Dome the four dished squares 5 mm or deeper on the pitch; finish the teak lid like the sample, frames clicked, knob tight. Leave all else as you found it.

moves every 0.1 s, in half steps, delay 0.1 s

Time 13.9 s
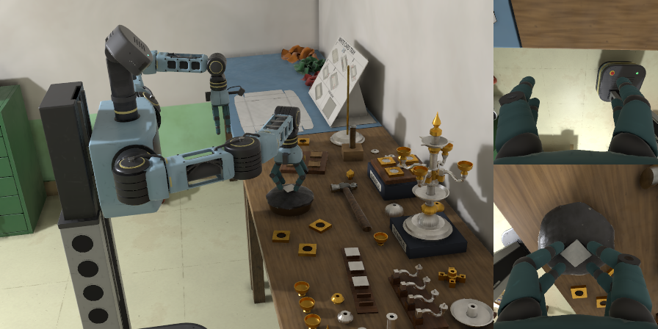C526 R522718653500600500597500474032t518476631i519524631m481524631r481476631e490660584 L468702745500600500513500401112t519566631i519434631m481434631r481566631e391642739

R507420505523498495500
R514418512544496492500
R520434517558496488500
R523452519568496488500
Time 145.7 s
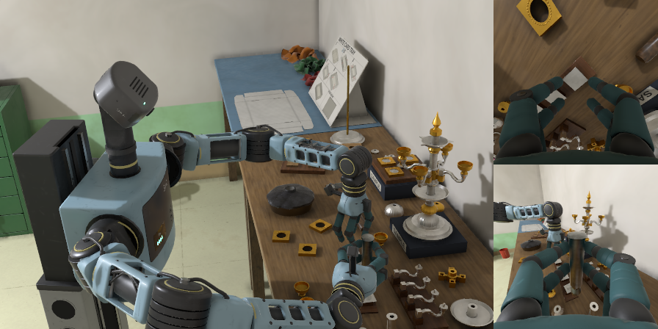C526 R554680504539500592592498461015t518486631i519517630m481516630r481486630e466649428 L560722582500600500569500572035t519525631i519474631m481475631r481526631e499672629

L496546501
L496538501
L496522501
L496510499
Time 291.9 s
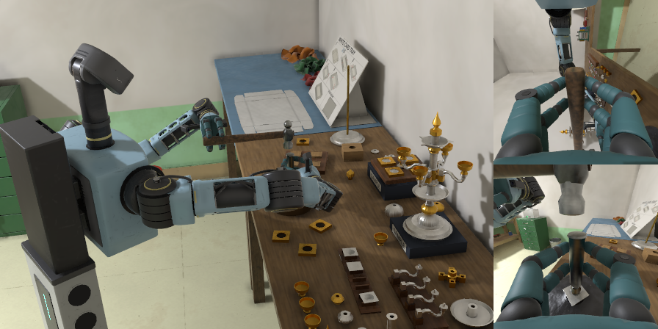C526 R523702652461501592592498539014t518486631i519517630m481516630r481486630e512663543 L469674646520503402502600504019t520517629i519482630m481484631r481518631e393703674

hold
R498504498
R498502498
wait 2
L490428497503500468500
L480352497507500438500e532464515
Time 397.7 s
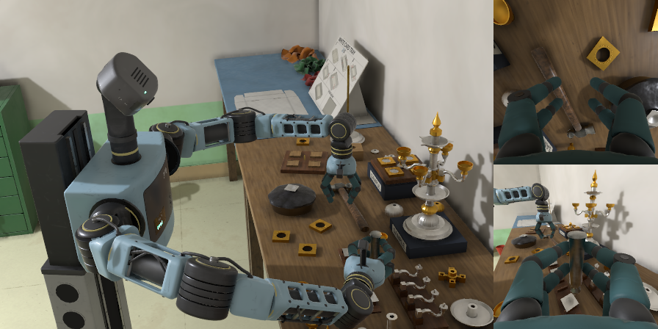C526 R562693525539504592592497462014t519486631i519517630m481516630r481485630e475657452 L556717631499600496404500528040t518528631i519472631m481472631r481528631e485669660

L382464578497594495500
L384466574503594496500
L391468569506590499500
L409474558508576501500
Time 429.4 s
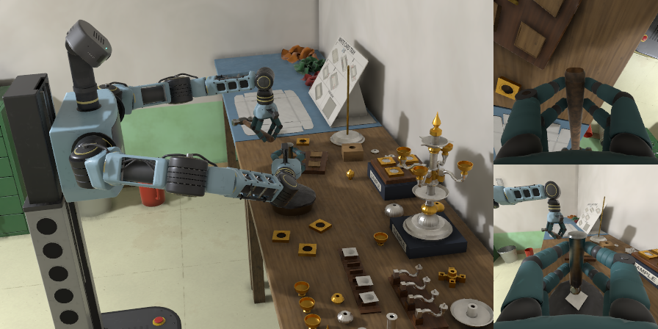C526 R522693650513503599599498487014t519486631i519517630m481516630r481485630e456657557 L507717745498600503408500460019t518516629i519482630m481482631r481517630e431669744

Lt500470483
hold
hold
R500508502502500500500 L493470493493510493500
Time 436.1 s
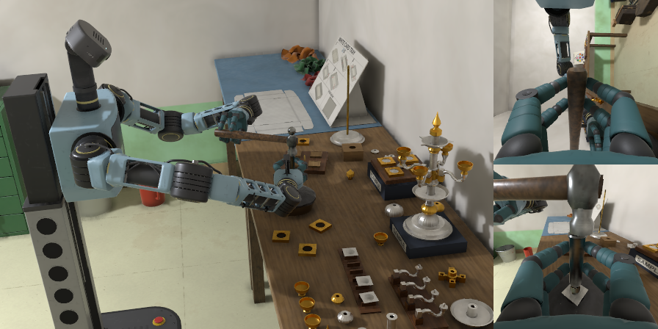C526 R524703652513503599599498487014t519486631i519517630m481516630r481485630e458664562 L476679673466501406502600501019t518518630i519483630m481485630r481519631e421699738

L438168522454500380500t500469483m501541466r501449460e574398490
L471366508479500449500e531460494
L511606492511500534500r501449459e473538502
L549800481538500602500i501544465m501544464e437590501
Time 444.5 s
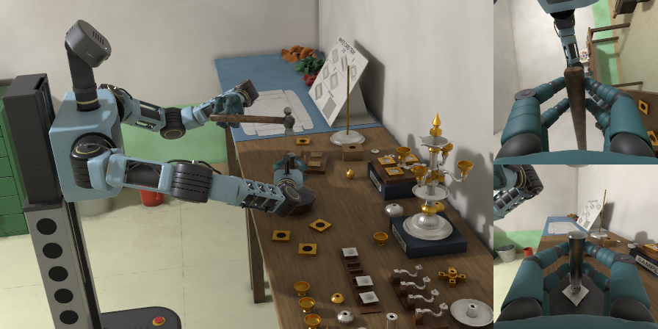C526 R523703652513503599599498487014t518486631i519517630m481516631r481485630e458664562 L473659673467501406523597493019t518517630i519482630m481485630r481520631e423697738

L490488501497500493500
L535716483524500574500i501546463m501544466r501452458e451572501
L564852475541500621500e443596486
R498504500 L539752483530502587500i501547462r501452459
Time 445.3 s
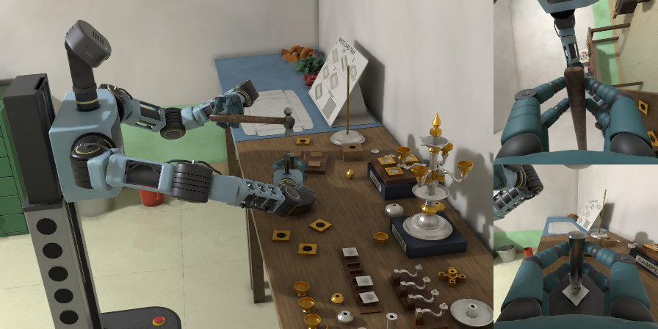C526 R523703652513503599599497487014t518486631i519517630m481516631r481485630e458664562 L473660673467501406523597493019t518517630i519482630m481485630r481520630e423697738

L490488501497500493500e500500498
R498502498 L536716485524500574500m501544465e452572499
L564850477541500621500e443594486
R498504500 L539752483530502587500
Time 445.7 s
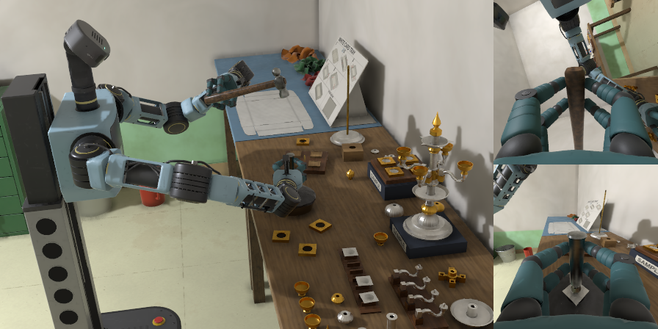C526 R523703652513502599599497487014t518486631i519517630m481516630r481485630e458665562 L473659673467501405525597493019t518517630i519482630m481484630r481518630e426692739

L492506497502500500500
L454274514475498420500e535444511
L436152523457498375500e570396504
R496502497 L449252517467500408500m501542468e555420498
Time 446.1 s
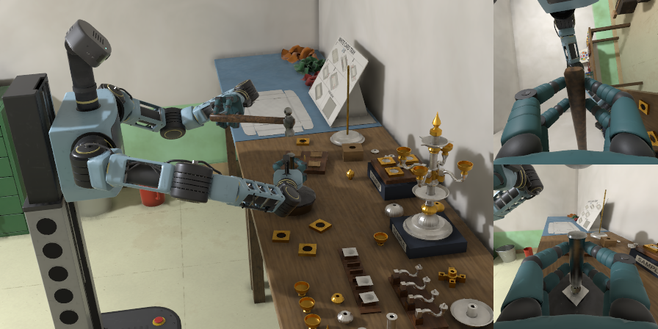C526 R523703652513503599599498487014t518486631i519517630m481516631r481485630e458664562 L473659673467501405523597493019t518517630i519482630m481485630r481520630e423697738

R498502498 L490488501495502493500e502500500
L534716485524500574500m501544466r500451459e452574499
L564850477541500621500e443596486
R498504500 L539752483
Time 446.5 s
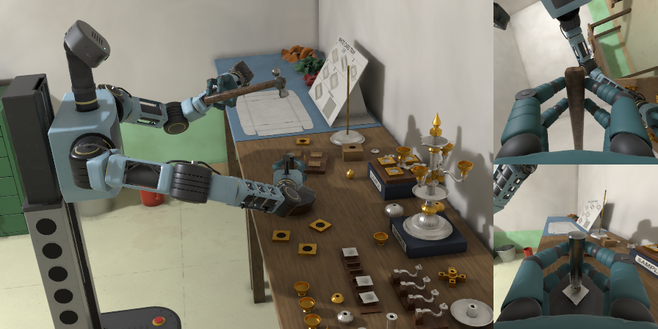C526 R523703652513502599599497487014t518486631i519517630m481516630r481485630e458665562 L473659673467501406524597492019t518517630i519482630m481484630r481518630e426692739

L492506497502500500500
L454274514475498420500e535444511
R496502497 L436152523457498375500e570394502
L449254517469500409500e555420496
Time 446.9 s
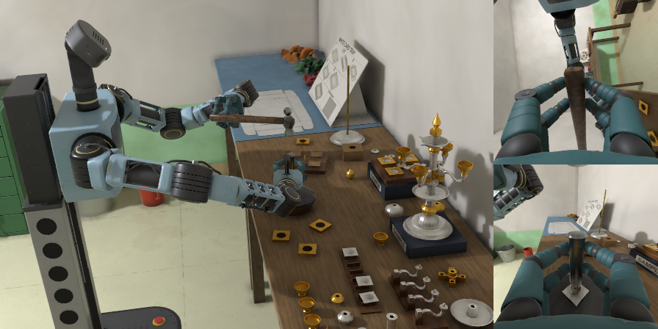C526 R523703652513503599599498487014t518486631i519517630m481516630r481485630e458664562 L473659673467501405523597493019t518517630i519482630m481485630r481519631e423697738

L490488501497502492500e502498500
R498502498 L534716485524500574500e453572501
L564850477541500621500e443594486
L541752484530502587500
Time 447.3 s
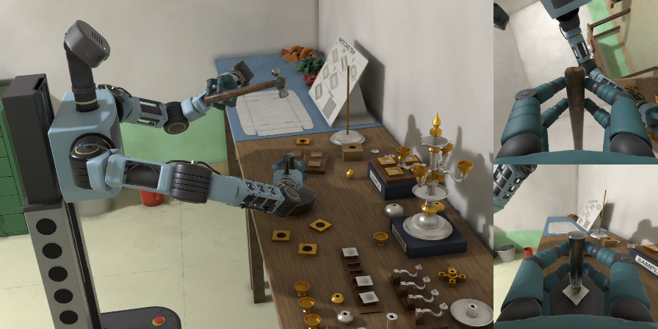C526 R523703652513502599599497487014t518486631i519517630m481516630r481485630e458665562 L473659673467501406524597493019t518517630i519482630m481484630r481518630e426692739

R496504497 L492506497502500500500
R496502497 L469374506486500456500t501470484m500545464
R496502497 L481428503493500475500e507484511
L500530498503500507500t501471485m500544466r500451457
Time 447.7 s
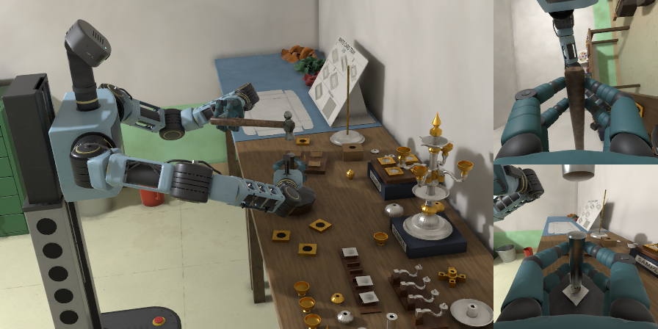C526 R523703652513503599599497487014t518486631i519517630m481516631r481486630e458664562 L473667672467501406514599496019t518517630i519482630m481484630r481518630e422698738

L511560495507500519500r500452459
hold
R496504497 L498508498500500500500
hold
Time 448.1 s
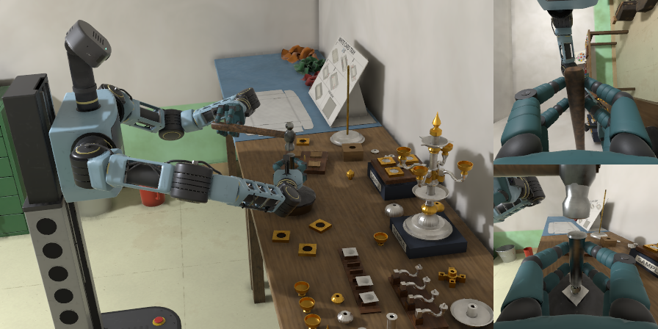C526 R523703652513503599599497487014t518486631i519517630m481516630r481485630e458664562 L475675672466501406504600500019t519517630i519482630m481485630r481519631e422698738

R498502498
L496486499497500492500
L484428502492500471500
L469352504484498443500
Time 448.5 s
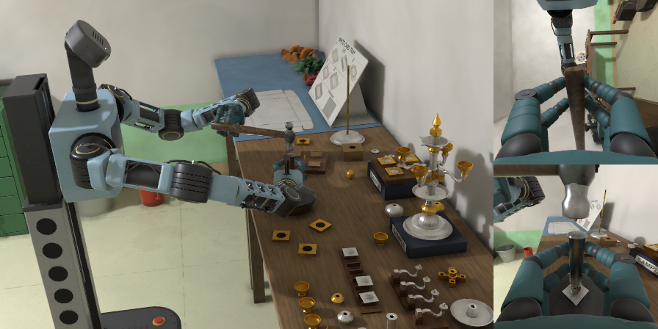C526 R523703652513503599599497487014t518486631i519517630m481516630r481485630e458665562 L474674672466501406506600499019t519517630i519482630m481485630r481519631e422699738

R496502497 L452262509472498409500e551430499
L448240511466500400500e564408491
L477402503486500460500
L518622490510500540500
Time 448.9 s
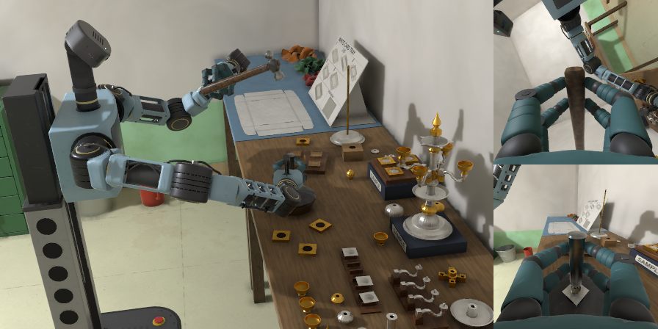C526 R523703652513503599599497487014t518486631i519517630m481516631r481485630e458664562 L468638674468504405549586487019t519517630i519482630m481485630r481519630e428689739

R498504500 L557806482533500606500m500545465r500452458e438596497
L561840482538500618500e448584484
L517640492518500547500e476530497
Rt501529483i500458470 L471384506488500458500e515472508
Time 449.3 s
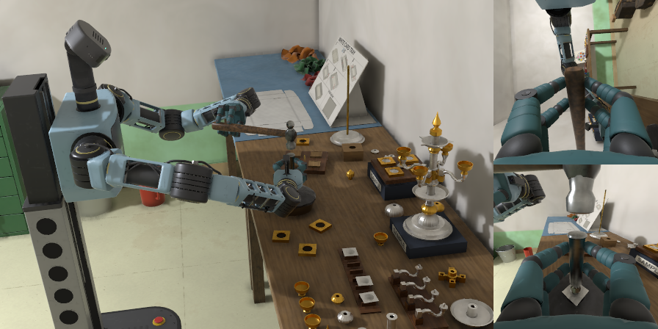C526 R523703652513503599599498487014t518486631i519517630m481516630r481485630e458665562 L476680671467501406500600501019t518518630i519483630m481484631r481518630e422698738

L439200516469498393500m500546463r500453459e553420510
R496502497 L435168519461500379500m500541467e573394496
L467368507483500449500e529460496
L513606494511500536500e474540500
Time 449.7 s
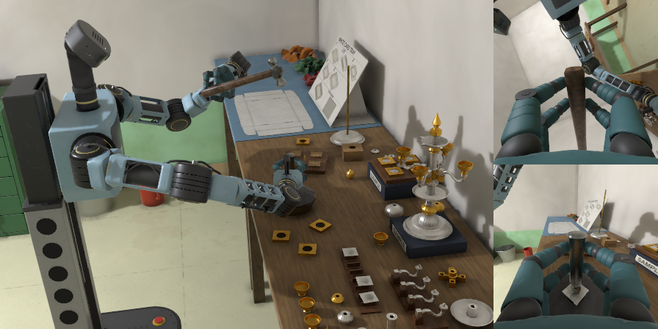C526 R523703652513503599599497487014t519486631i519517630m481516631r481485630e458665562 L468639673468504405548587488019t519517630i519482630m481485630r481520630e428689739

L555800482533500606500m500545465e438594497
R500504500 L561838482538500618500e450586483
L519638493516500547500e477534495
L471384506488500458500e513474508
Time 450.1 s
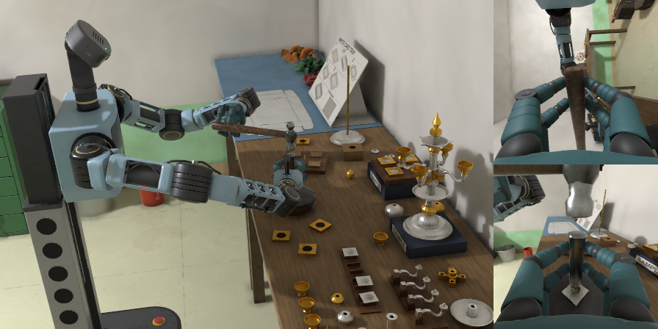C526 R524703652513503599599497487014t519487631i519517630m481516630r481485630e458665562 L476680671466502406500600502019t519518630i519483630m481484631r481518630e422698738

R494502497 L439200516467498392500m500547463e551420509
L433168519461500379500i500547461m500541467e571394496
L467366507483500447500e529460496
L513606492511500536500e474538500
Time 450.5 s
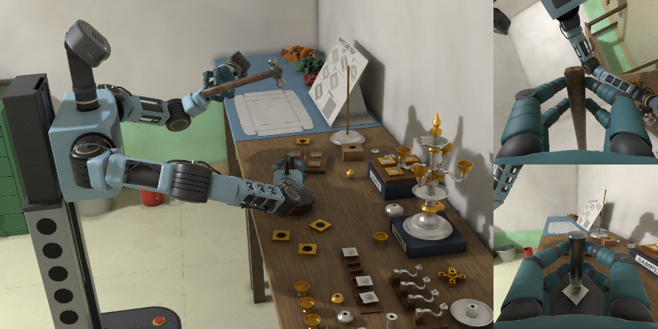C526 R523703652513503599599497487014t519486631i519517630m481516631r481485630e458664562 L468640673469504405548587488019t519517630i519482630m481486630r481520631e428690739

R498502500 L555800482534500604500i500546462m500544465r500451458e440594496
L561838482538500618500e450586483
R498504500 L519638493516500547500e479534495
L471382506488500458500e513474508
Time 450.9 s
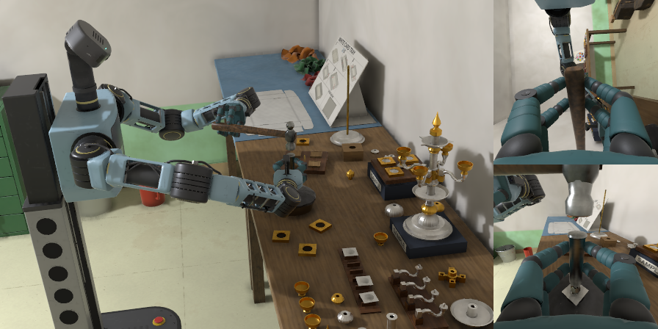C526 R523703652513503599599497487014t519487631i519517630m481516630r481485630e458665562 L476680671466502406500600502019t519518630i519483630m481484630r481518630e422698738

R496502497 L439198516467500392500t500469484i500545463m500547464r500454459e551418509
L433168519461500379500t499471485i500547462m500541468e571394496
L467368507483500449500e529460496
L515606492511500536500e474540500
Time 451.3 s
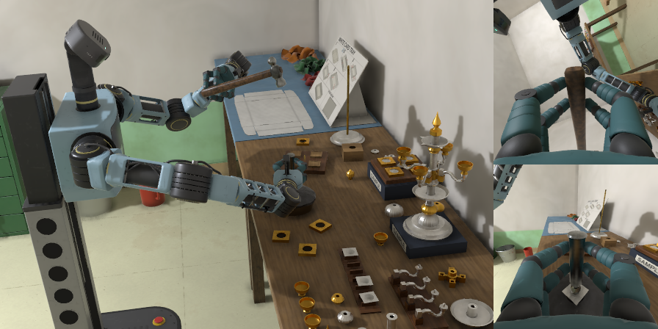C526 R523703652513503599599497487014t519486631i519517630m481516630r481485630e458664562 L468639673468505405548587488019t518517630i519482630m481485630r481520630e428689739

R498502500 L557800482532498603500t500470484m500544466r500452458e440594496
L561838482538498617500e450586483
R498504500 L517638492516500547500e477534495
R496504497 L469384506488500458500e515474508
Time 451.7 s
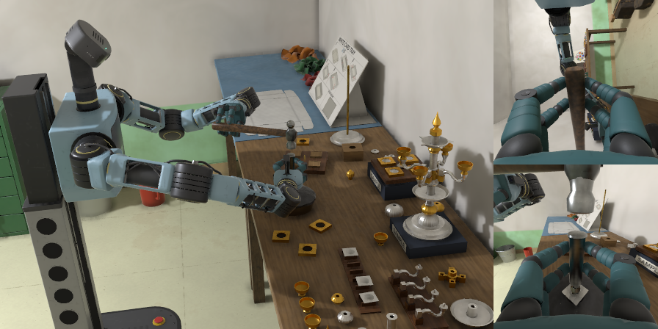C526 R524703652513503599599498487014t519487631i519517630m481516630r481485630e458665562 L476680671467502406500600503019t518518630i519483630m481484630r481518630e422698738

R494502497 L439198516467500392500i500545464m500546465r500453460e553418510
L435168519461502379500i500547462m500541468r500450458e574394494
L469366508483502449500e531458494
L513606492511500536500e474540500
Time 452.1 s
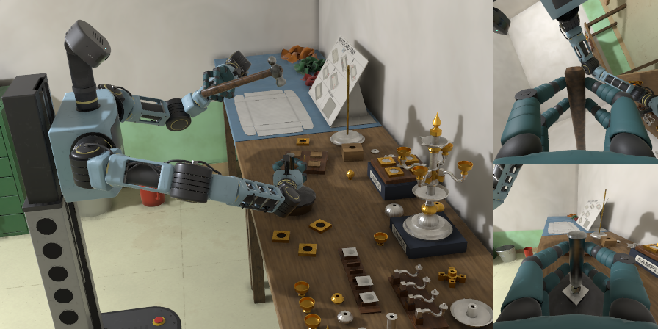C526 R523703652513503599599497487014t519486631i519517630m481516631r481485630e458665562 L468639673468505405548587489019t518517630i519482630m481485630r481520630e428689739

L555800482532498603500m500545466r500452459e438596497
R500504500 L561838482538498617500e448588483
L519638493516500547500e477534495
L471384506488500458500e515472508
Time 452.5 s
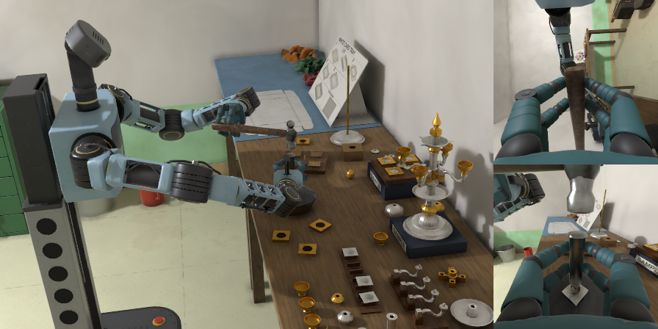C526 R523703652513503599599497487014t519487631i519517630m481516630r481485630e458665562 L476680671467502406500600503019t518518630i519483630m481484630r481518630e422698738

R496502497 L439198516467500392500t501469484i500545464m500546464e553418510
L433168519461502379500i500547461m500541467e571394496
L467366507483502447500e529460496
L513606492511500536500e472540500
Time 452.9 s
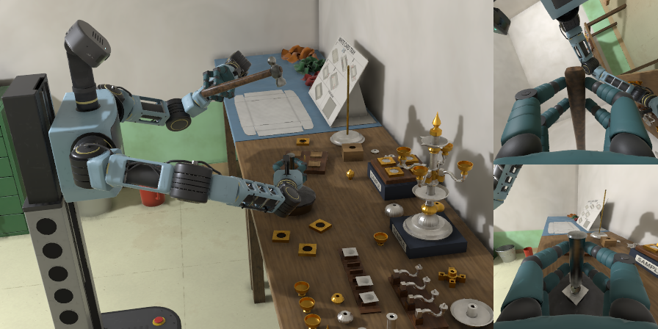C526 R523703652513503599599497487014t519486631i519517630m481516630r481485630e458665562 L468640673468505405548587489019t518517630i519482630m481485630r481520630e428689739

R498502500 L555800482532498603500i500546463m500545465e438596497
L561838480538498618500e448588483
L519638493516500547500e477534495
R496504497 L471384506488500458500e515472508
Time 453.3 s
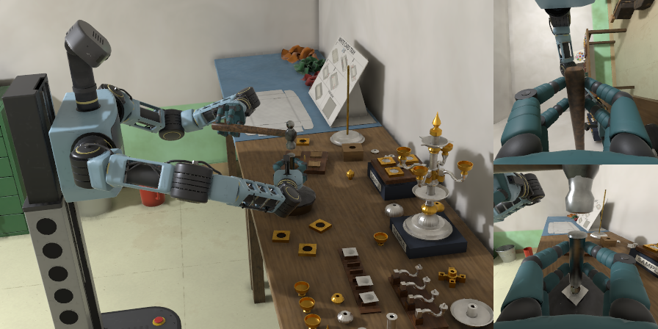C526 R524703652513503599599498487014t519487631i519517630m481516630r481485630e458665562 L476680671467502406499600503019t518518630i519483630m481483631r481518630e422698738

L441198516467500392500e553418508
R496502497 L433168519461500379500i500547461m500542467e571394496
L467366507483502447500e529460496
L513606492511500536500e471540502
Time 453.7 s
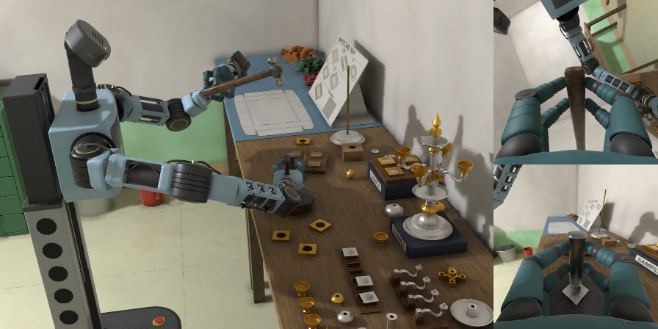C526 R523703652513503599599497487014t519486631i519517630m481516630r481485630e458665562 L469645673468505405541591491019t519517630i519482630m481485630r481520630e428689739

R498502500 L555800482532498603500i500546463m500545465e438596497
L561838482538498618500e448588483
L519638493516500547500e477534493
R496504497 L475414505492500469500e509482507
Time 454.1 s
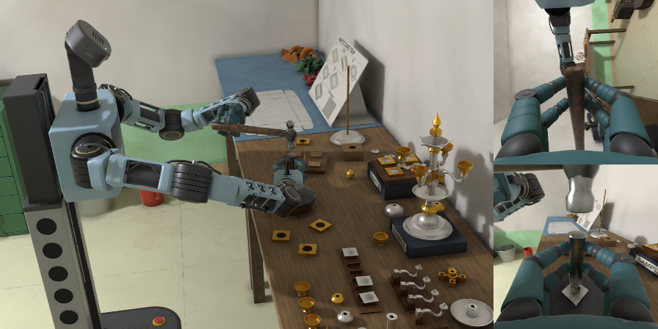C526 R524703652513503599599498487014t519487631i519517630m481516630r481485630e458665562 L476680671467503406499600503019t518517630i519483630m481483631r481518630e422698738

L471384504490500458500e512474512
R496502497 L490482501499500492500i500547462m500543467e502496502
L507558497506500517500m500545465e493512495
L510550497e495512493
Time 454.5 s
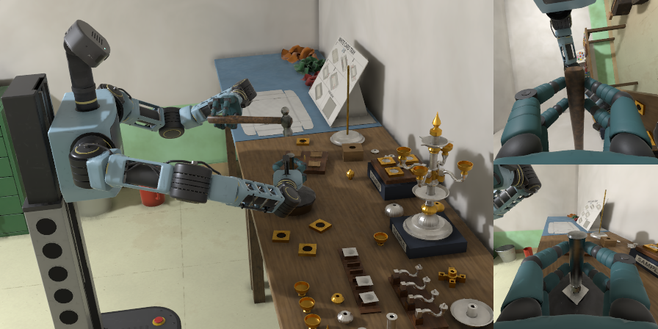C526 R523703652513502599599497487014t519486631i519517630m481516631r481485630e458665563 L473671672467504406511599501019t518517630i519482630m481484630r481518630e422697739

Le501504496
L498502498498500498500
hold
L498498500
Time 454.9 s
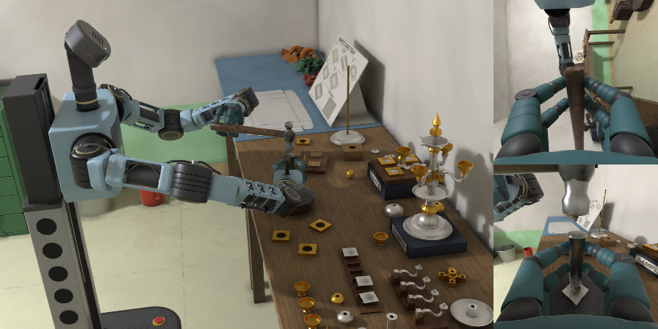C526 R523703652513503599599497487014t519486631i519517630m481516630r481485630e458665562 L474675671467504406506600502019t518517630i519482630m481484630r481519630e421698738

L490462501492502483500
L477396503484502459500e516476502
L464308509472502427500e536450501
L451230515462500398500e564412491
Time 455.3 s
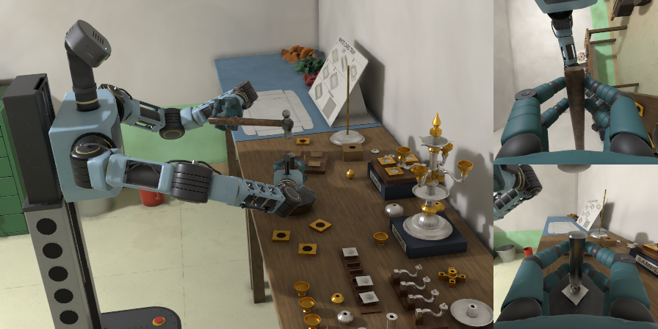C526 R523703652513503599599498487014t519486631i519517630m481516630r481485630e458665562 L472666672467503406517599497019t518517630i519482630m481484630r481519630e422698738

L462308513472500425500
L496512497498500502500
L539728483525500578500e449578501
Rt499528484i501458470m501456466r501542467 L566854475539500623500e441598488
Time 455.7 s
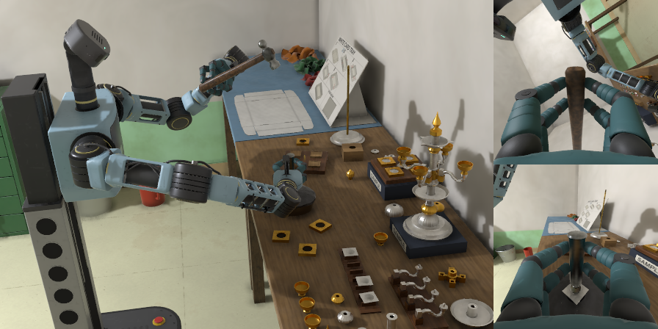C526 R523703652513502599599497487014t519486631i519517630m481516631r481485630e458665563 L469645673468503405543590488019t518517630i519482630m481484630r481518630e429688738

R498504500 L541754484
L492508499502502502500
R496502497 L454274514475500420500e535444511
L434152523461498375500e570394504
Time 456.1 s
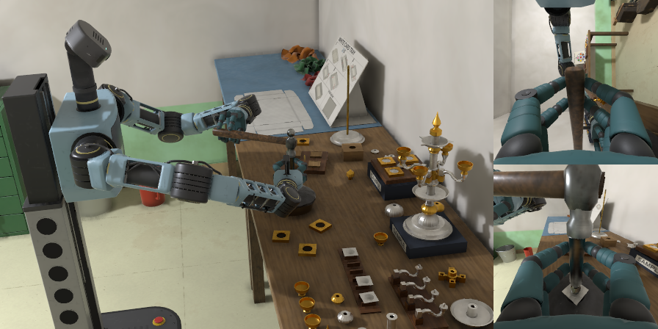C526 R523703652513503599599498487014t518486631i519517630m481516630r481485630e458665562 L474675671466501406507600499019t518516630i519481630m481486630r481520630e421700737

L449252517469498407500m500542467r500450459
L488488500497500493500
L534716485522500574500m500544465e449574501
L564852477539502623500e439596485
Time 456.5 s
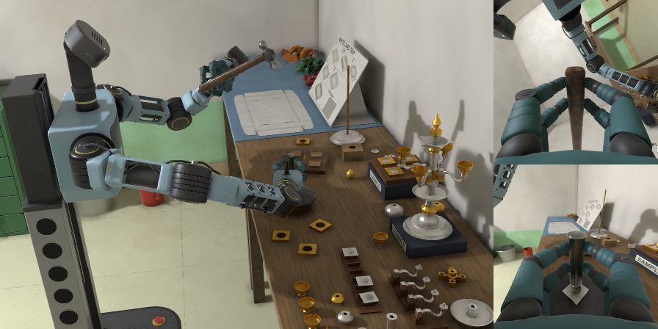C526 R523703652513502599599497487014t518486631i519517630m481516631r481486630e458665563 L469645673468503405542590489019t518517630i519482630m481484631r481518630e429688738

L541754484528502587500
L492508499502500502500
L454274514475498420500e535444513
L436152523459498375500e570394506
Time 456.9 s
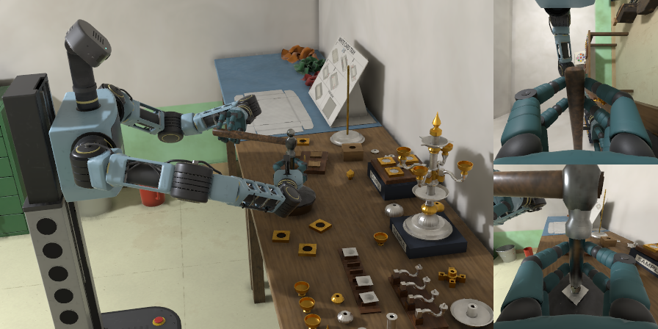C526 R523703652513503599599498487014t518486631i519517630m481516630r481485630e458664562 L474675671466501406506600498019t518516630i519481630m481486630r481520630e421700737

L449252517469500407500m500542467e557418498
L490488501497500492500
L534716485524500574500m500544466e449574501
L564850477539500623500e441596486
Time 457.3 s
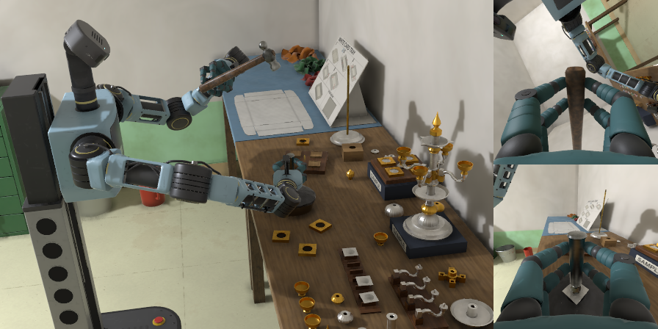C526 R523703652513502599599497487014t518486631i519517630m481516631r481486630e458665563 L469645673468503405542590489019t518517630i519482630m481484630r481518630e429688738

R498504500 L539752483528502589500
L492506499502500502500
R494502497 L454274514475498420500e535444513
L436152523459498375500m500545465e572394504
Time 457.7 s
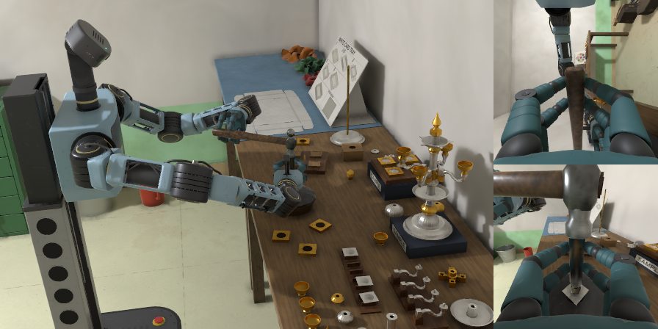C526 R523703652513503599599498487014t518486631i519517630m481516630r481485630e458664562 L474675671466501406506600499019t518516630i519481630m481486630r481520630e421700737

L449252517469500407500m500542467
L490486499497500492500
L535714483524500574500m500544465e451572501
L564850477539500623500e441596486
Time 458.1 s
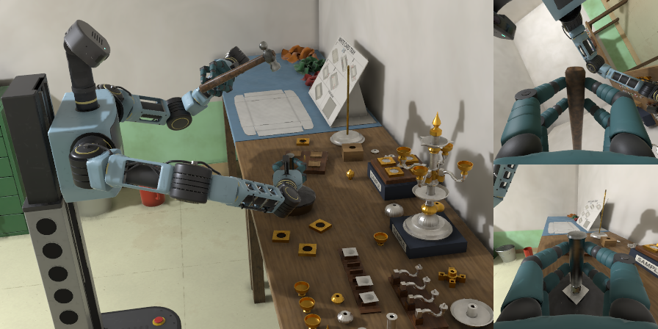C526 R523703652513502599599497487014t518486631i519517630m481516631r481486630e458665562 L469645673468503405542590489019t518517630i519482630m481484630r481518630e429688738

L538752485528502587500
L492508499500500500500
L454274514475498420500e535444513
L436152523459498375500e570394506
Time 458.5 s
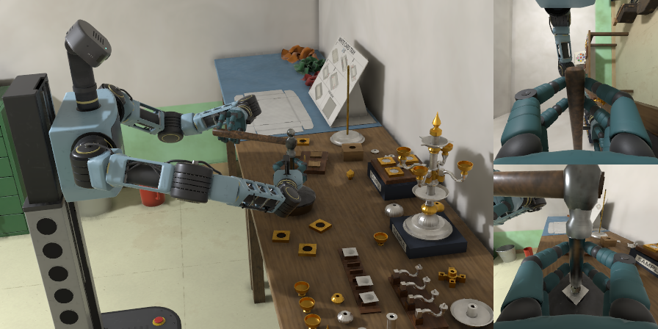C526 R523703652513503599599498487014t518486631i519517630m481516630r481485630e458664562 L474675671466501406506600498019t518517630i519481630m481486630r481520631e421700737

L449252517469500407500m500542468e557418498
L490486501497502492500e502498498
L534716485524500574500t501469483m500544466e452574499
L564850477539500623500e441596486
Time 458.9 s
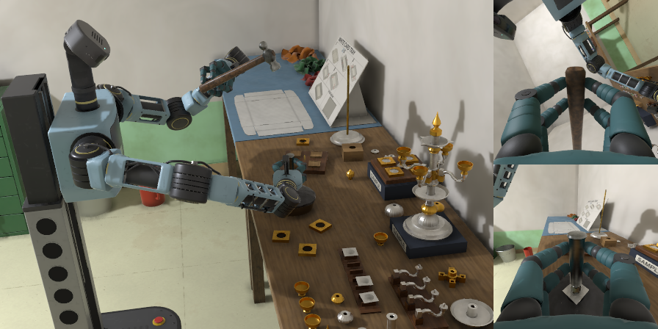C526 R523703652513502599599497487014t518486631i519517630m481516631r481486630e458665562 L469645673467503406542590488019t518517630i519482630m481484630r481518630e429688738

L539752483528500587500
L492506499502500500500
L454274514475498420500e535444511
L436152523459498377500e572394504
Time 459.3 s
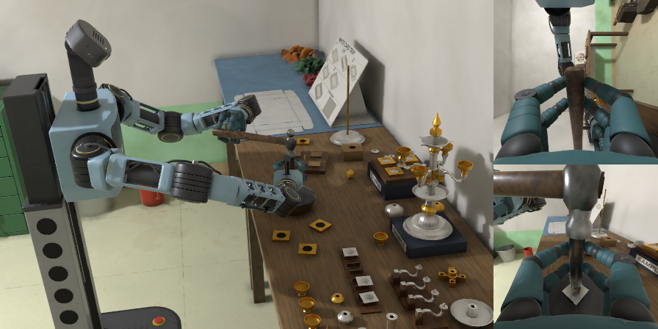C526 R523703652513503599599498487014t518486631i519517630m481516630r481485630e458664562 L474675671466501406507600499019t519516630i519481630m481486630r481520631e421700737

L449252517469500409500t499471484m500542467e557418498
L488486500497502492500e500500500
L534714485524500574500e452572499
R500504500 L564850477539500621500m500545465r500452459e442598484
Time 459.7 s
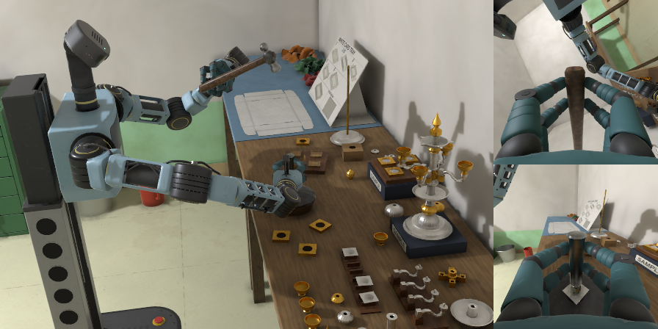C526 R523703652513502599599497487014t518486631i519517630m481516631r481486630e458665562 L469645673467503406542590488019t519517630i519482630m481484630r481518630e429688738

L541752484528502587500
L492508499502500500500
L454274514475498420500e535444513
R496502499 L436152523459498375500e570394506
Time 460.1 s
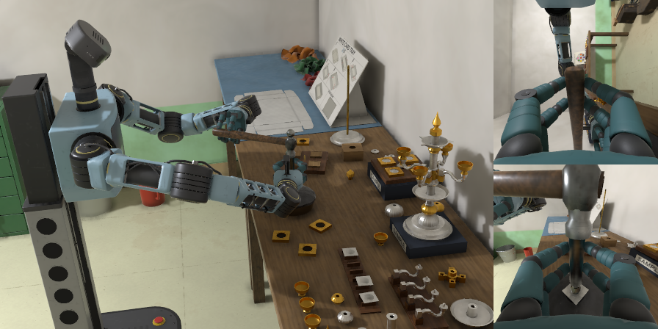C526 R523703652513503599599498487014t518486631i519517630m481516630r481485630e458665562 L474675671466501406506600499019t519516630i519481630m481486630r481520630e421700737

L449252517469500409500m500542467e557418498
L490486501497500493500e500498500
L534714485524500574500m500544465e449572501
L564850477539500621500e441596486
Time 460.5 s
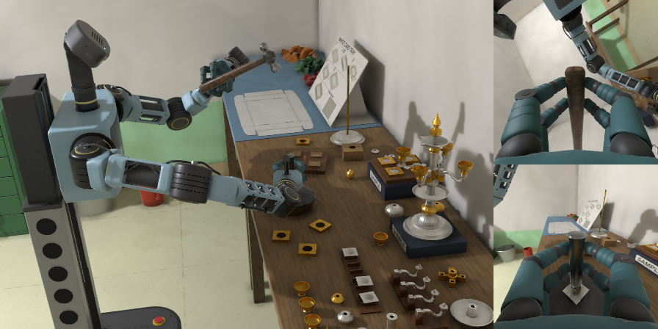C526 R523703652513503599599497487014t518486631i519517630m481516631r481486630e458665562 L469645673467503405541590488019t518517630i519482630m481484631r481518630e429688738

L539752483528502587500
L492508499502500500500
R496502497 L469374508488500456500
L481430503493500475500e507484509
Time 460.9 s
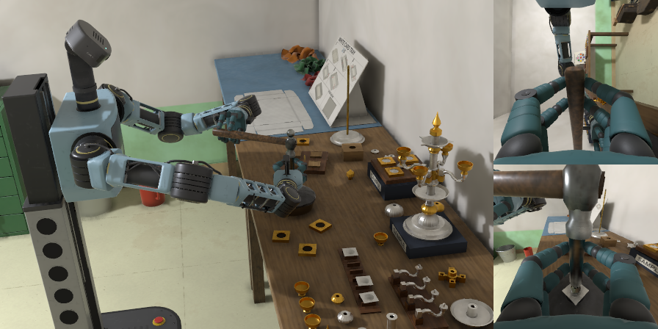C526 R523703652513503599599498487014t518486631i519517630m481516630r481485630e458664562 L474675671466501406506600499019t519516630i519481630m481485630r481520630e421700737

L500530498503500508500
L511560495505500519500
L504532499
L498508498
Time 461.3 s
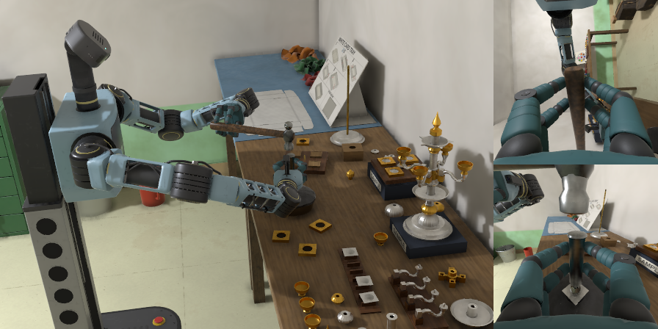C526 R523703652513503599599498487014t518486631i519517630m481516630r481485630e458665562 L474675671466501406505600499019t519517630i519481630m481485630r481519630e421699738

hold
R498500500
hold
R498502500
hold
L498498500
L500498500
